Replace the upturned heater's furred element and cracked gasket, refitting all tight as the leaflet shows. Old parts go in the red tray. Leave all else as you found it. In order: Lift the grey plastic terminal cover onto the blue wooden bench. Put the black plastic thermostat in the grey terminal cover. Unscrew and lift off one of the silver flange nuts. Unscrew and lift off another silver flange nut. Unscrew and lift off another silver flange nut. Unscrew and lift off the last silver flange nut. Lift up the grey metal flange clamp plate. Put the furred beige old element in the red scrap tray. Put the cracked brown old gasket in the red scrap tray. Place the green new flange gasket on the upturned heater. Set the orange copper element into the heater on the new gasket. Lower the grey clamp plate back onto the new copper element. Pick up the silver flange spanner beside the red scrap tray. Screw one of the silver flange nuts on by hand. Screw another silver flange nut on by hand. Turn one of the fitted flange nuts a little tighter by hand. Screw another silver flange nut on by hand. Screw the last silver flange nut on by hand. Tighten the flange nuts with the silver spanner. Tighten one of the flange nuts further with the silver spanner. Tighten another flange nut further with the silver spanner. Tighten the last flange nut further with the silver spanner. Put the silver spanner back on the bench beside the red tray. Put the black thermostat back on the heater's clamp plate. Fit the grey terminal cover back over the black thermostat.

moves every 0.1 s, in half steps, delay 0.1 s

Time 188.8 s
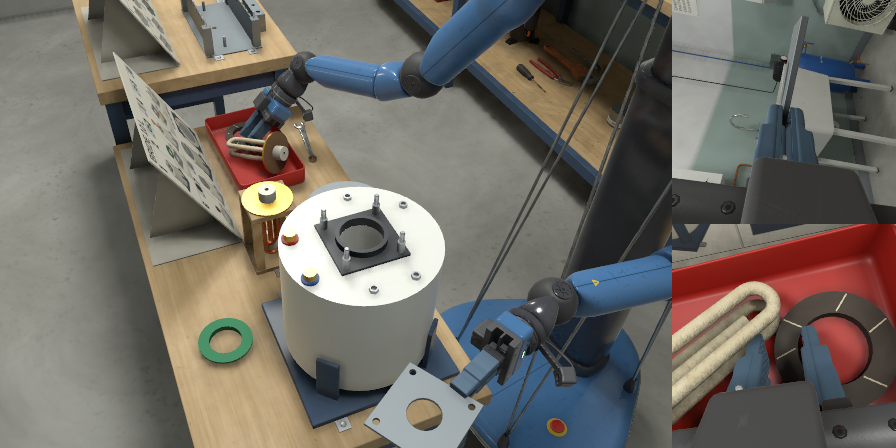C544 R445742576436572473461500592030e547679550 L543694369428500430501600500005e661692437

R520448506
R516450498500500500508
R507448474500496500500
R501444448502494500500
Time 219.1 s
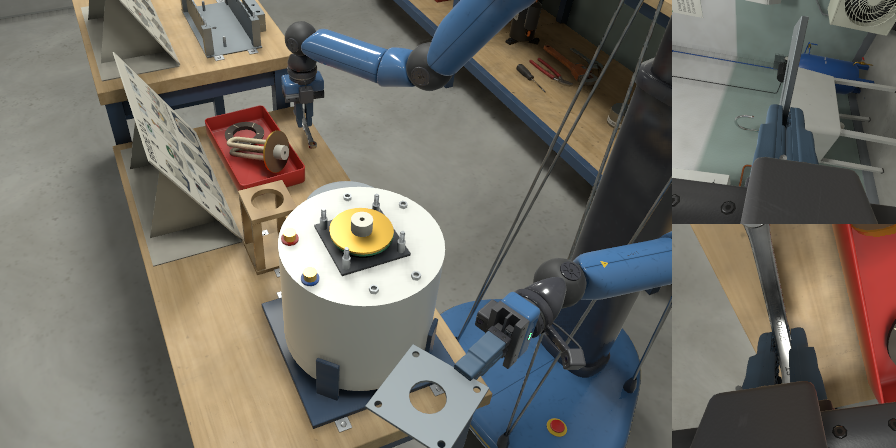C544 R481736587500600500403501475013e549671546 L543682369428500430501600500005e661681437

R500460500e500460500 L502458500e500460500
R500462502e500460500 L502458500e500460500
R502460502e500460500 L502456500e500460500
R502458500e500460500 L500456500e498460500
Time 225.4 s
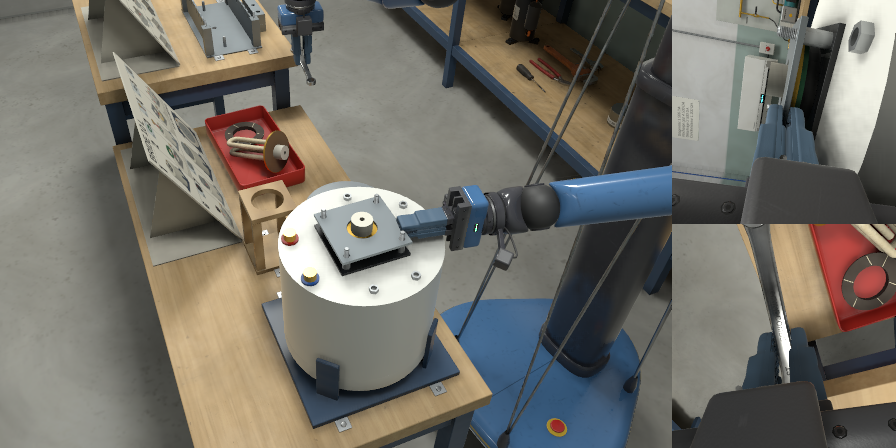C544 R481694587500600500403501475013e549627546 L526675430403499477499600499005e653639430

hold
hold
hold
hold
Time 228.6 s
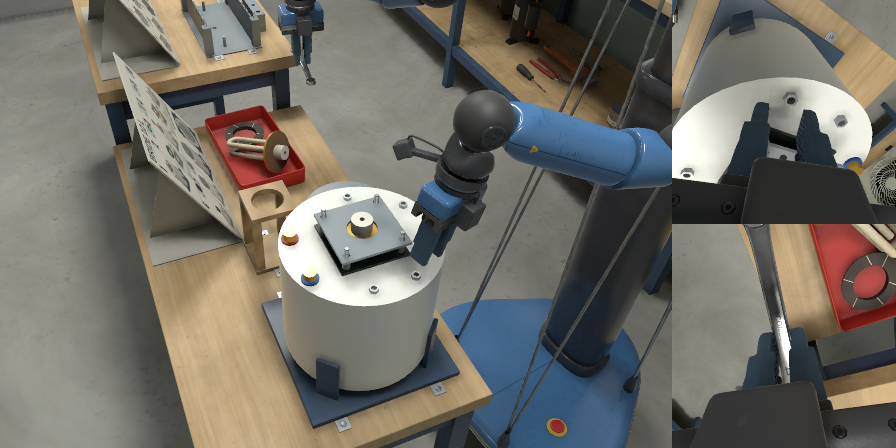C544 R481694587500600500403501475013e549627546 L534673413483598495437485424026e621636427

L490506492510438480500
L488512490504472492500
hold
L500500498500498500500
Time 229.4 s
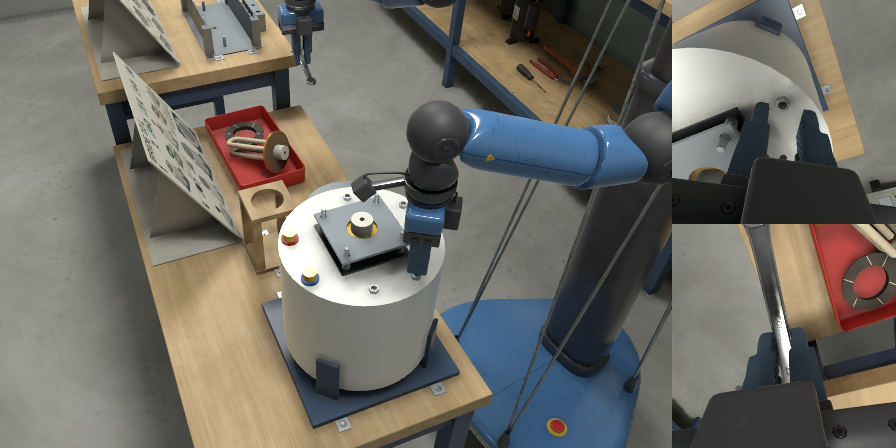C544 R481693587500600500403501475013e549627546 L532674411500600500480500402026e609631425

L498502500
hold
hold
L500504500
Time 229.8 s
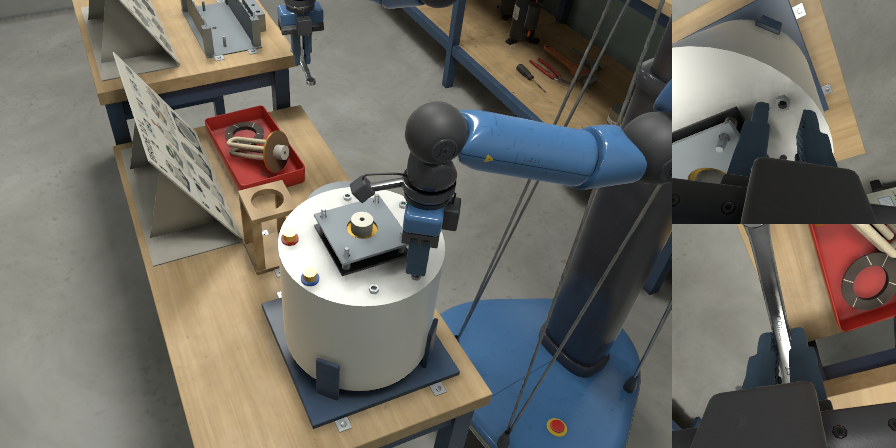C544 R481694587500600500403501475013e549627546 L531675411500600500480500402026e609631425

L502526502
L502546502
L502536500
L502514500
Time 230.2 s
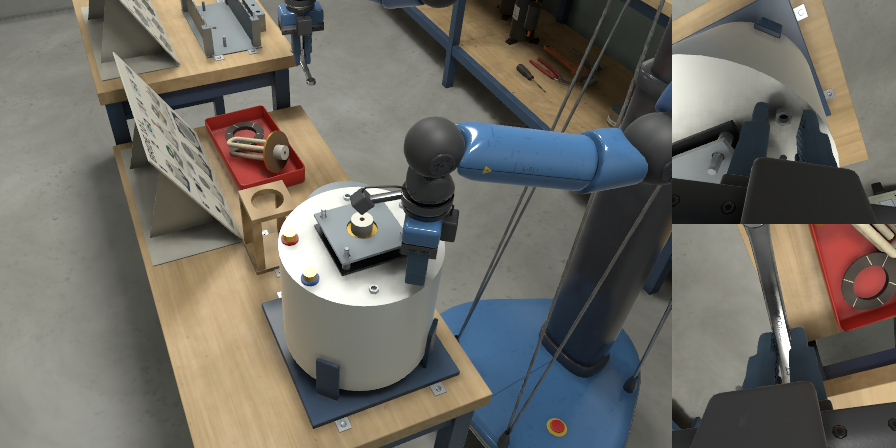C544 R481694587500600500403501475013e549627546 L532681411500600500480500402026e610632425

L500502500
hold
L500498500500500500474
hold
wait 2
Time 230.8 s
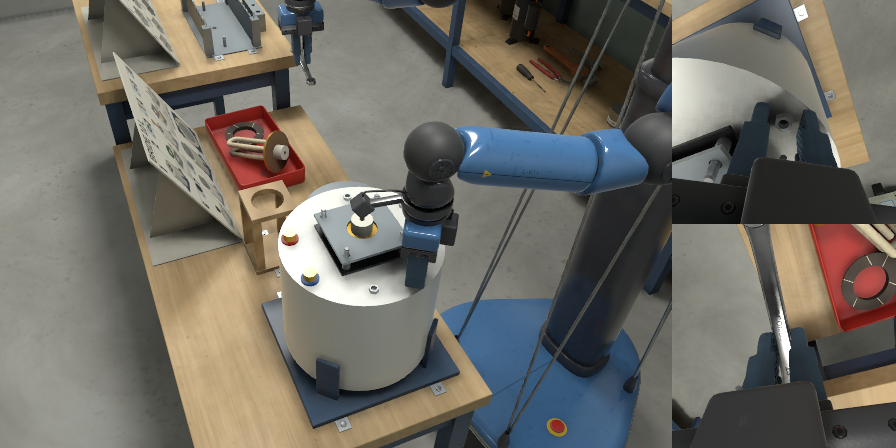C544 R481694587500600500403501475013e549627546 L532682411500600500480500402026e610632425

hold
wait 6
L502498500
hold
hold
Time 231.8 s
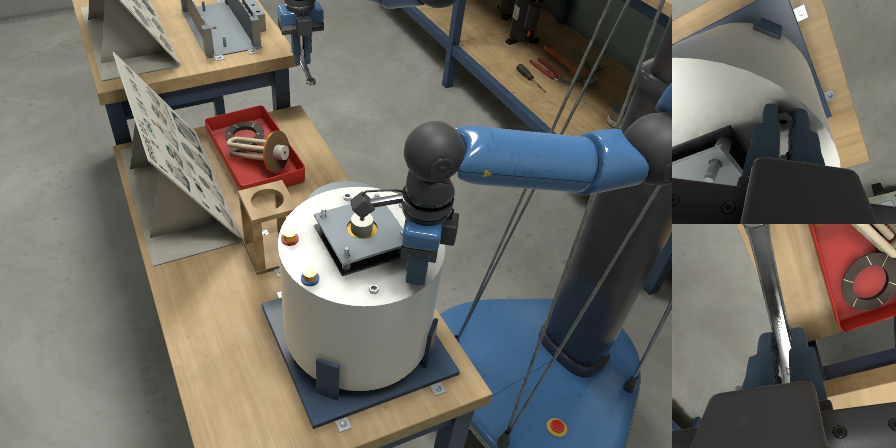C544 R481694587500600500403501475013e549627546 L532682411500600500480500402012e610632425

hold
L498478504
L496454512
L493444524
L489448534
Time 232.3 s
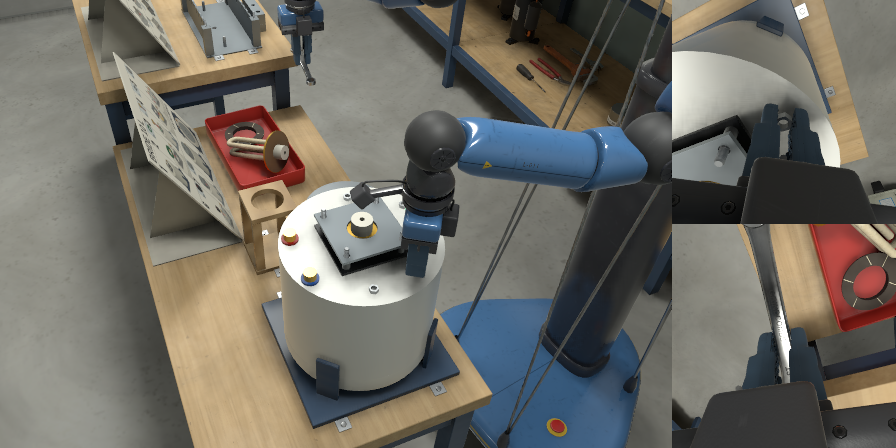C544 R481694587500600500403501475013e549627546 L531677412499600500480500402012e609631425

L483466544
L483488546
L489502534
L492506518
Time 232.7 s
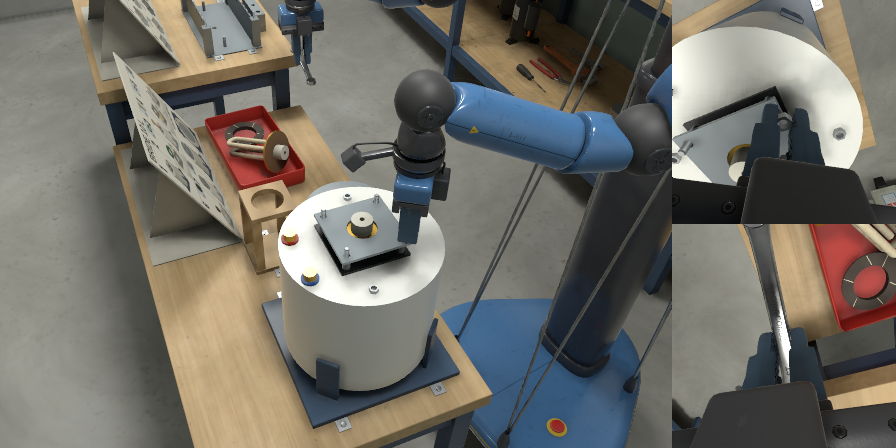C544 R481694587500600500403501475013e549627546 L528669421500600500480500402012e606630428

hold
L500500500
hold
hold
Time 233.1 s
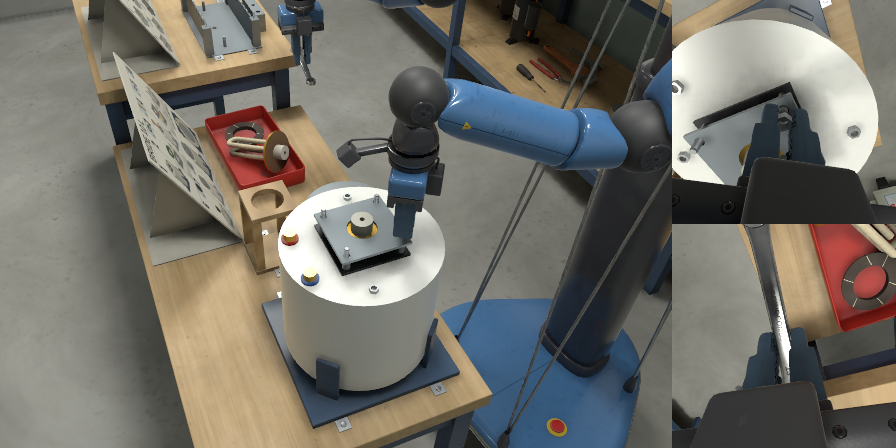C544 R481694587500600500403501475013e549627546 L527670424500600500480500402012e605629429

L500500502
L500504502
L500510500
L500512500
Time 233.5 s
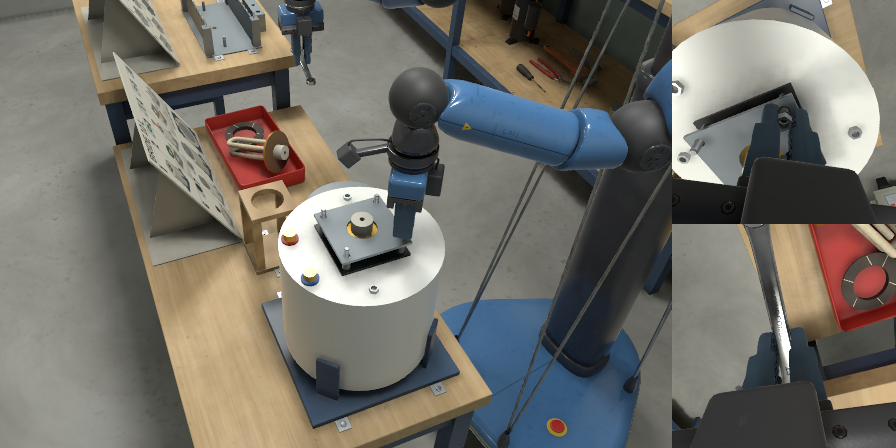C544 R481694587500600500403501475013e549627546 L527671424500600500480500402012e605629429

L502510500
L502510500
L502510500
L502506500
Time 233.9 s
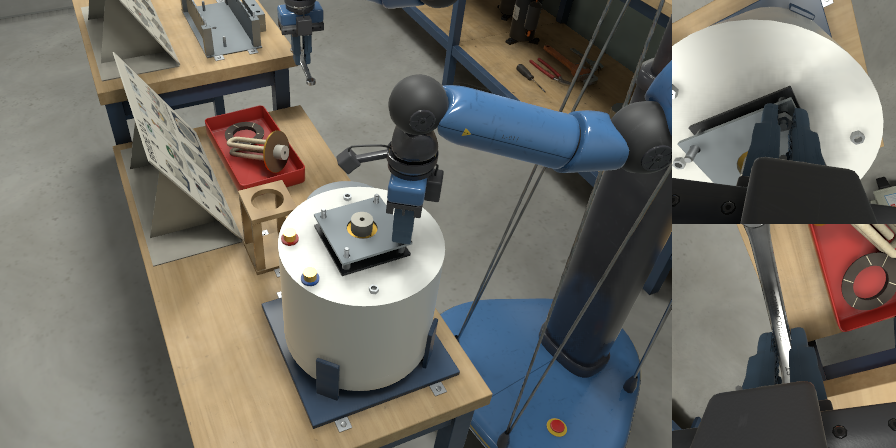C544 R481694587500600500403501475013e549627546 L527673424499600500480500402012e606630429

L502500500500500500500
hold
hold
hold
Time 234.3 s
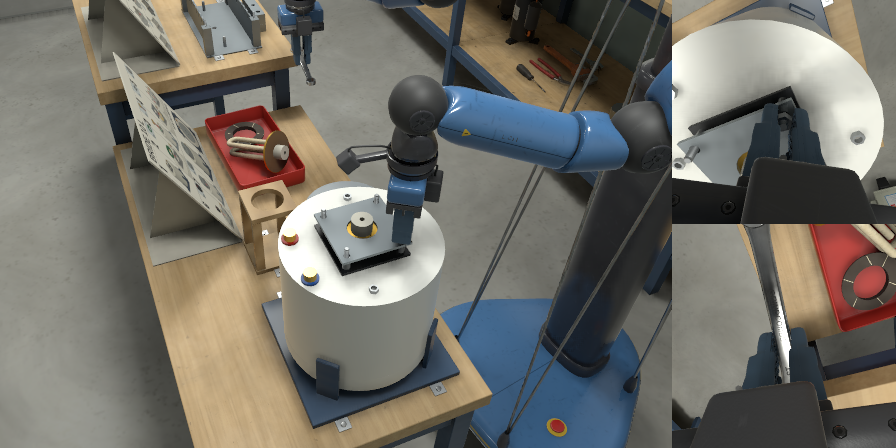C544 R481694587501600500403501475013e549627546 L527673424499600500480500402012e606630429

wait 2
L504500500500546498500
L504502500500592498500
L504502500500608498500
L504502500500610498500
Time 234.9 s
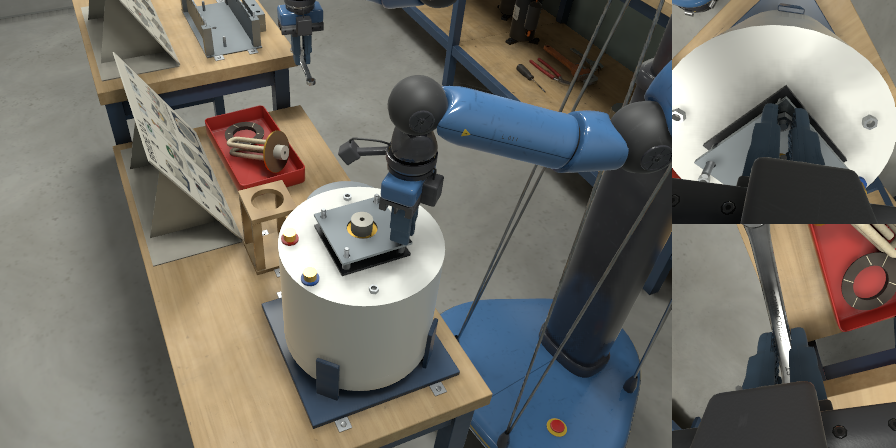C544 R481694587501600500403501475013e549627546 L527674424500600500448500414012e605630429

L504502500500608498500
L504502500500608498500
L504502500500610498500
L504502500500610498500
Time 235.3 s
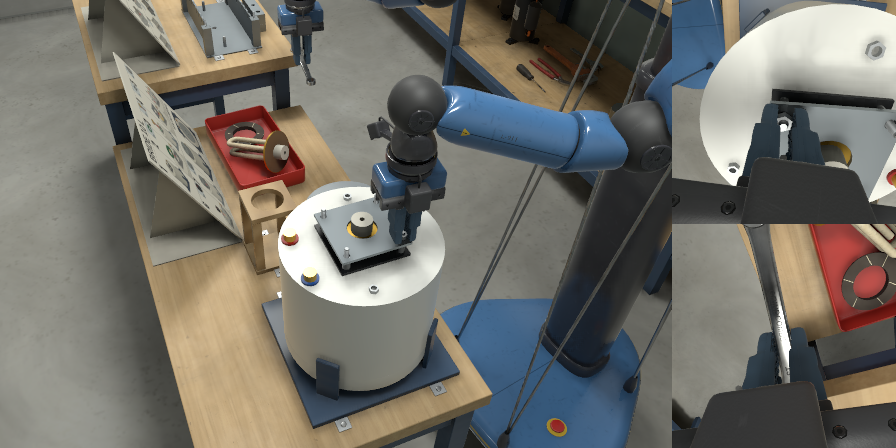C544 R481694587501600500403501475013e549627546 L527674424500600500402500480012e605630429

L504502500500608498500
L504502500502608498500
L504502500502610498500
L504502500500610500500
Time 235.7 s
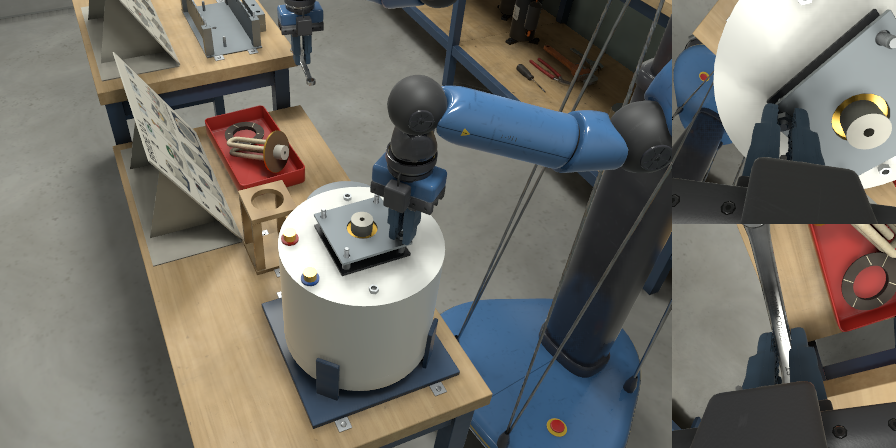C544 R481694587501600500403501475013e549627546 L527674424500600500419500559012e605630429

L504502500500610500500
L504502500500608498500
L504502500500608498500
L504502500500610498500
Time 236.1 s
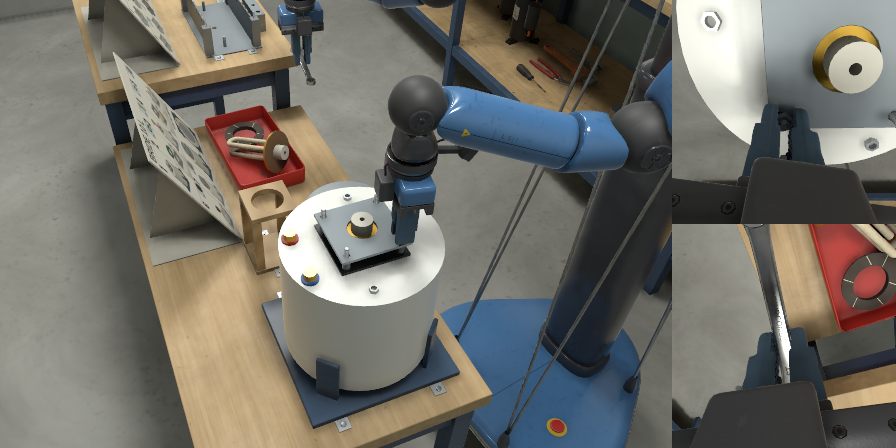C544 R481694587501600500403501475013e549627546 L527674424500600500490500600012e605630429

L504502500500610498500
L504502500500608498500
L504502500500608500500
L504502500500610500500
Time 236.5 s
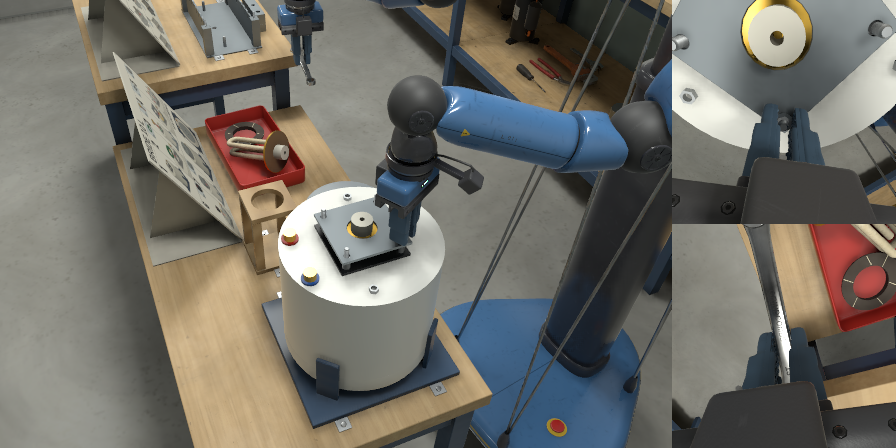C544 R481694587501600500403501475013e549627546 L527674424500600500567500574012e605630429

L504502500500610498500
L504502500500608498500
L504502500500608500500
L504502500500610500500
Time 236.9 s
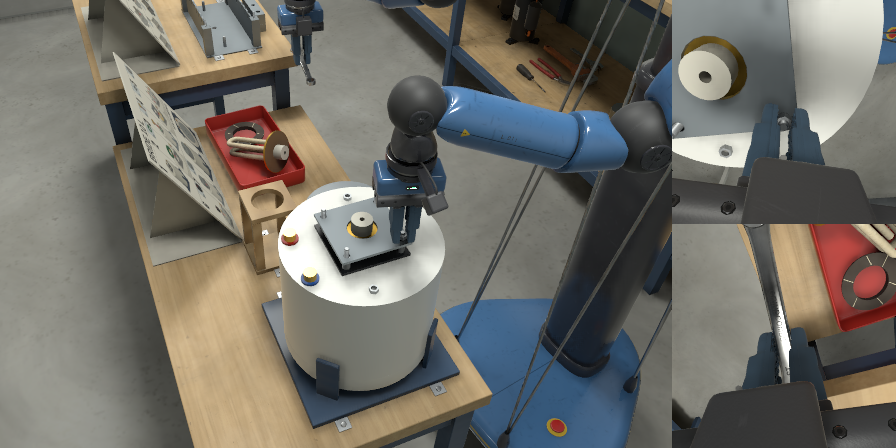C544 R481694587501600500403501475013e549627546 L527674424500600500600500501012e605630429

L504502500500610498500
L504502500500610498500
L504502500500608498500
L504502500500600498500
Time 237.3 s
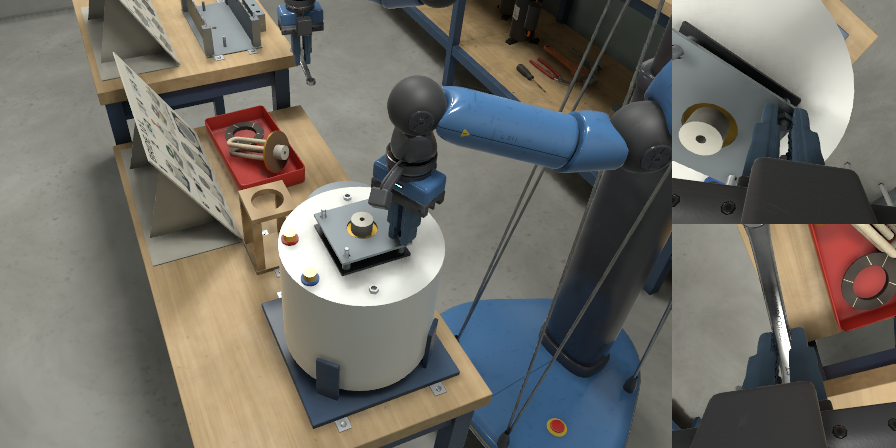C544 R481694587501600500403501475013e549627546 L527674424500600500567500426012e605630429

L504502500500564498500
L504502500500522498510
L504502500500504498509
hold
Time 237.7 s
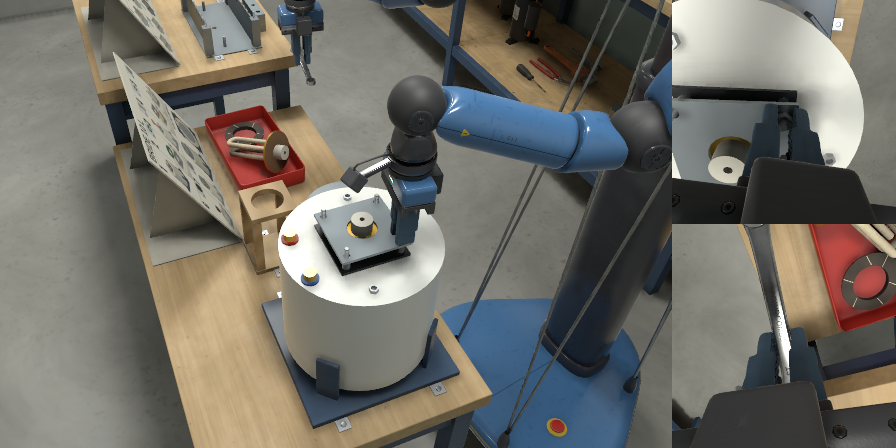C544 R481694587501600500403501475013e549627546 L527674424500600500525500403012e605630429

hold
hold
hold
L500498500500492500500
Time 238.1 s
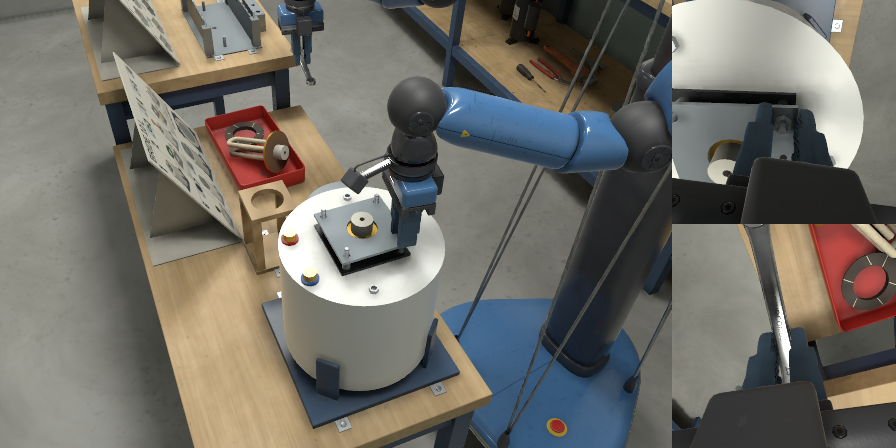C544 R481694587500600500403501475013e549627546 L527674424501600500525499403021e605630429

L500498500500452500500
L500498500500408500500
L500498500500390500500
L500500500500388500500
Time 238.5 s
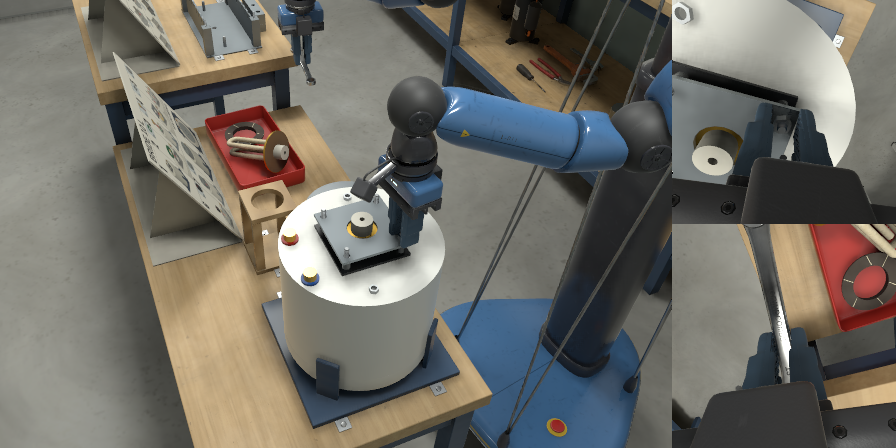C544 R481694587500600500403501475013e549627546 L527674424501600500558499419021e605630429

L500500500498388500500
L500500500498388500500
L500500500500388500500
L502500500500386500500
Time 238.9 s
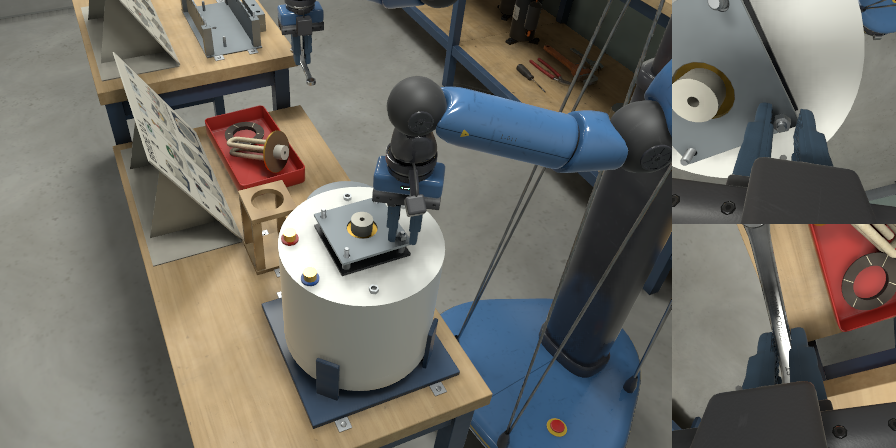C544 R481694587500600500403501475013e549627546 L527674424501600500600499492021e605630429

L502498500500388500500
L500498500498388500500
L500500500498388500500
L500500500500386500500
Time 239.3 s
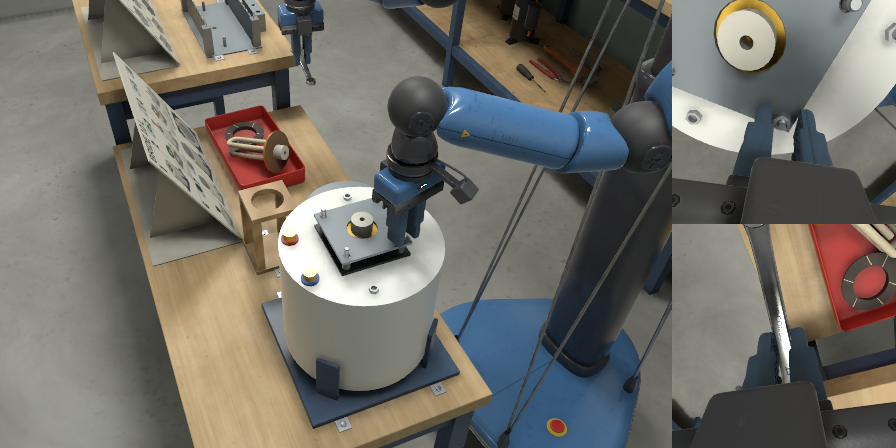C544 R481694587500600500403501475013e549627546 L527674424501600500571500571021e605630429

L502500500500388500500
L502500498500388500500
L500500500500388500500
L500498500500388500500
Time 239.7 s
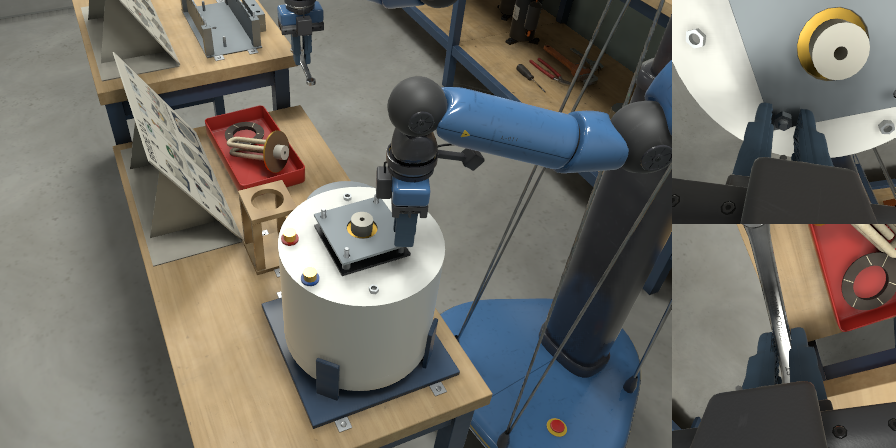C544 R481694587500600500403501475013e549627546 L527674424501600500491500600021e605630429

L500498500500388500500
L500500500500386500500
L500500500498386500500
L502498500498388500500
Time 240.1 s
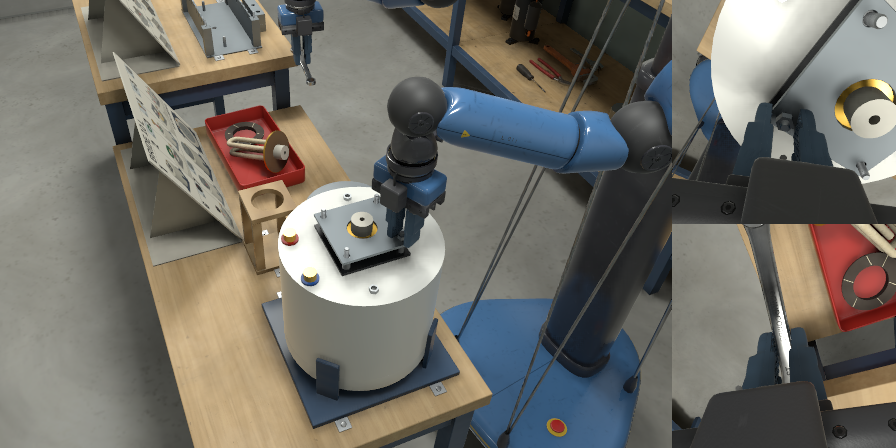C544 R481694587500600500403501475013e549627546 L527674424501600500418500557021e605630429

L502498500500388500500
L500500500500388500500
L500500500500386500500
L500500500500394500479
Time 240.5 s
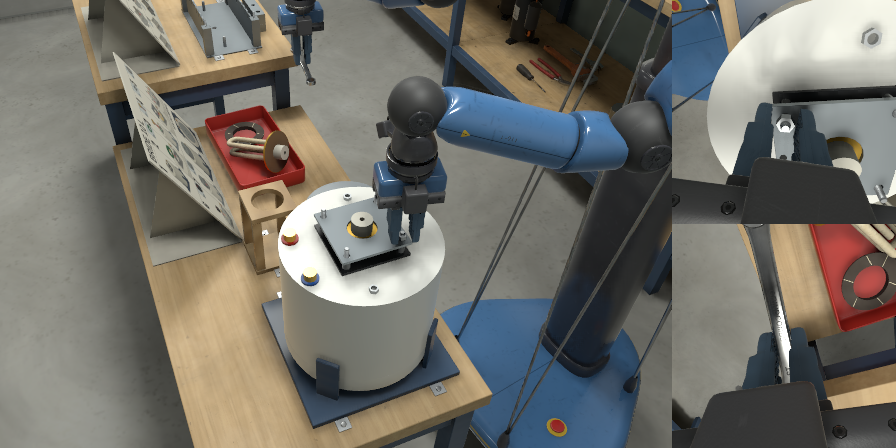C544 R481694587500600500403501475013e549627546 L527674424501600500403501474021e605630429

L500500500500434500500
hold
L502498500498496500500
hold
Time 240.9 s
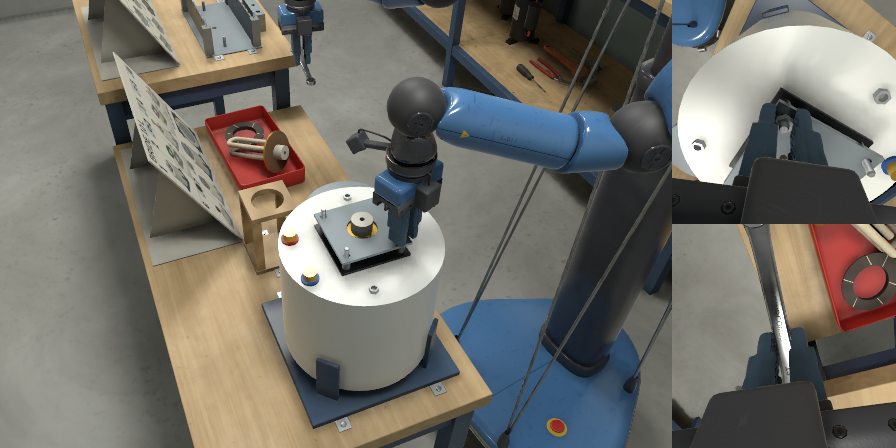C544 R481694587500600500403501475013e549627546 L527674424501600500428501430012e605630429

L502498500500500500500
hold
hold
hold
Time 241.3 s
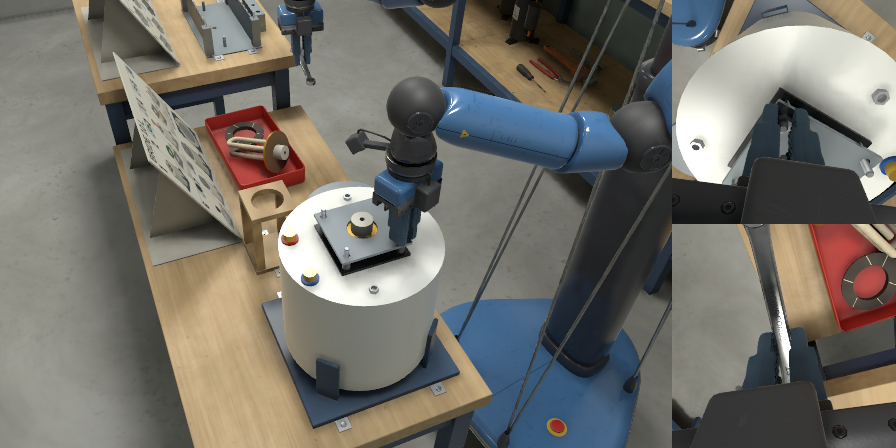C544 R481694587501600500403501475013e549627546 L527674424501600500429500430012e605630429

L502500500500550500500
L502500500500598500500
L502500500502612500500
L502500502502612500500
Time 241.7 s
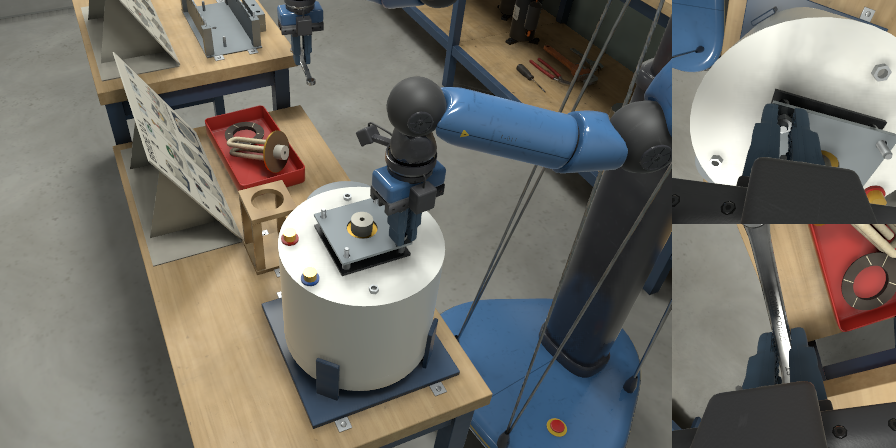C544 R481694587501600500403501475013e549627546 L527674424500600500408500460012e605630429

L504500502502612500500
L504500502502614500500
L504500502502614500500
L504500502500614500500
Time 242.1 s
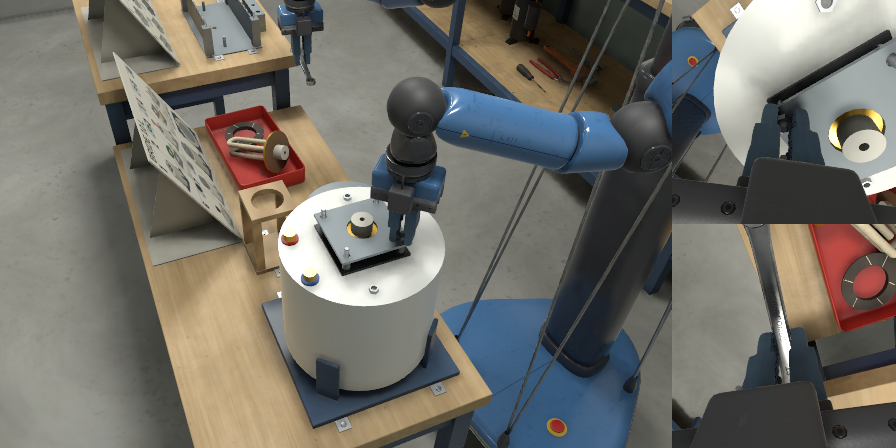C544 R481694587501600500403501475013e549627546 L527674424500600500410500545012e605630429

L504500500500612500500
L504500500502612498500
L504500500500612498500
L504500500500614500500
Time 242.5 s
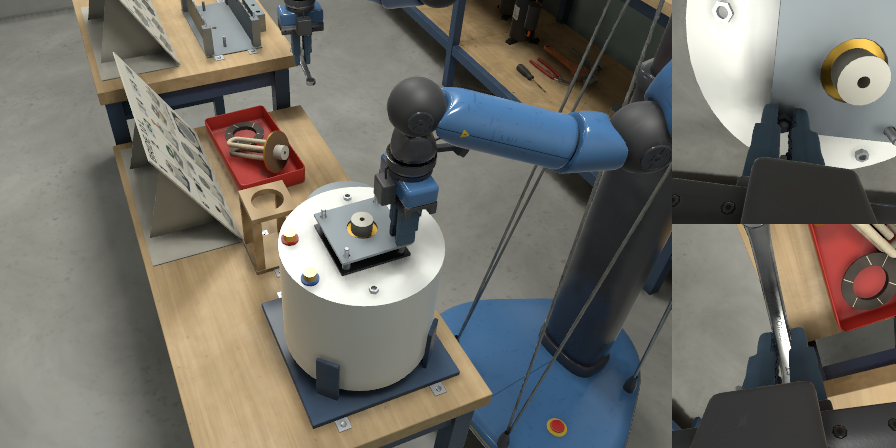C544 R481694587501600500403501475013e549627546 L527674424500600500476500597012e605630429

L504500500502614498500
L504500500500612498500
L504500500500612500500
L504500500500614500500
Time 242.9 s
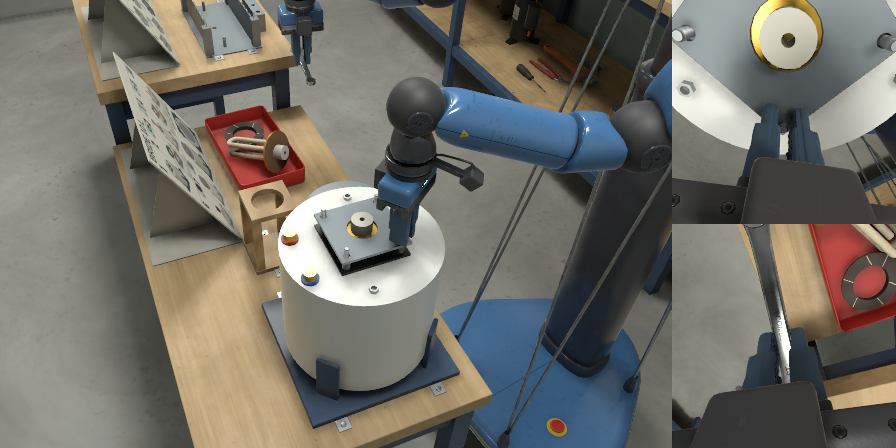C544 R481694587501600500403501475013e549627546 L527674424500600500559500581012e605630429

L504500500500614500500
L504500498500614498500
L504500498500614498500
L504500498500612500500
